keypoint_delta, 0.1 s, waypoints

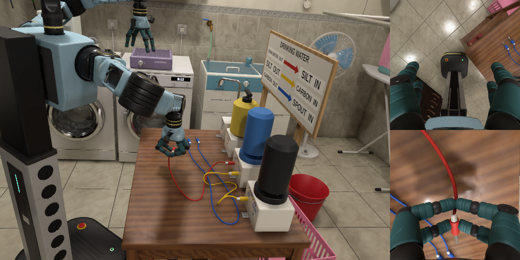R -41 601 961, 0 100 0, -97 0 23, 0, tips 19 -5 108, 19 7 108, -19 11 108, -19 -12 108. L -231 279 1367, 0 100 0, 82 0 -58, 112, tips 19 66 131, 19 -66 131, -19 -66 131, -19 66 131. Base. Camera 652, 4 45 89, 100 -8 0

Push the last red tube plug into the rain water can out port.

R528490549497500493506500510t500513488i500480481m500482484r500518484 L500500500 B500500500
